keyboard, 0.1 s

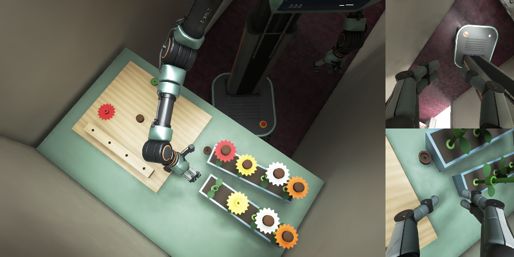R -1 1051 119, 43 89 -13, 54 -37 -75, 41, tips 0 -30 145, 12 29 147, -12 29 147. L 605 1156 586, 3 100 0, -100 3 -3, 39, tips 0 29 145, 12 -28 147, -12 -28 147. Base. Camera 1168, 1 97 25, 100 -1 0

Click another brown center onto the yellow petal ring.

R> d3 f6 w8 i1 e4 l2
